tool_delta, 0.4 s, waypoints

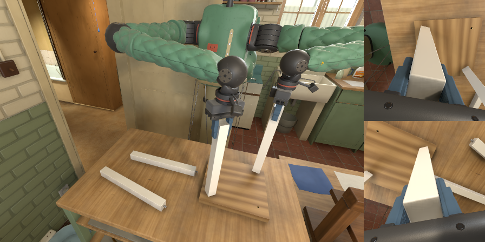R 142 349 488, 1 100 0, -95 1 -32, 36. L 392 348 620, 1 100 0, -55 0 -84, 36. Camera 700, 2 53 85, 100 -3 0

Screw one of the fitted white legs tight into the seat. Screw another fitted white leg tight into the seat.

R500500500499500603491 L500500500498499604490
